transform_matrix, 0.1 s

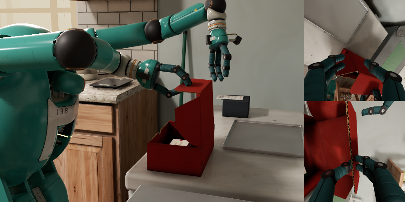R 548 -21 234, 97 2 -26, 26 -2 96, 0, tips 0 -7 145, 12 8 146, -12 9 147. L 632 143 246, 16 -32 -93, 48 -80 35, 46, tips 0 32 145, 12 -31 146, -12 -31 146. Base. Camera 774 -1059 435, -29 93 -23, 95 30 -1
right matrix: -0.009 0.262 0.965 0.548 1.000 -0.021 0.015 -0.021 0.024 0.965 -0.261 0.234; gripper: 0.000; thumb: 0.000 -0.007 0.145; index: 0.012 0.008 0.146; middle: -0.012 0.009 0.147
left matrix: 0.862 0.481 0.162 0.632 0.507 -0.802 -0.316 0.143 -0.022 0.355 -0.935 0.246; gripper: 0.046; thumb: 0.000 0.032 0.145; index: 0.012 -0.031 0.146; middle: -0.012 -0.031 0.146
base: 0.000 0.000 0.000

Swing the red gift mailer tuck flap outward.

right matrix: -0.008 0.274 0.962 0.549 1.000 -0.016 0.013 -0.021 0.019 0.962 -0.274 0.231; thumb: 0.000 0.006 0.138; index: 0.012 -0.006 0.140; middle: -0.012 -0.008 0.139
left matrix: 0.862 0.480 0.163 0.632 0.507 -0.802 -0.316 0.143 -0.021 0.355 -0.935 0.246; thumb: 0.000 0.033 0.145; index: 0.012 -0.032 0.146
